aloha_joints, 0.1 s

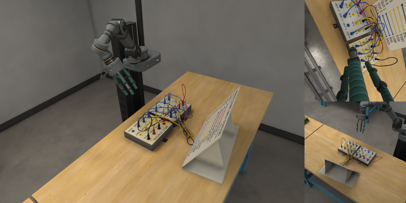R joints 66 5 31 78 -123 -88 11, 400 -474 210, 46 18 -87, 78 38 50, 61. Torso joints 763. Base. Camera 1163 -1201 832, -53 64 -56, 79 61 -5
[1.144, 0.082, 0.539, 1.366, -2.146, -1.544, 0.187, 0.48, 0.763, 0.000, 0.000, 0.000]

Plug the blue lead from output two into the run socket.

[1.153, 0.085, 0.496, 1.342, -2.163, -1.624, 0.251, 0.75, 0.763, 0.000, 0.000, 0.000]
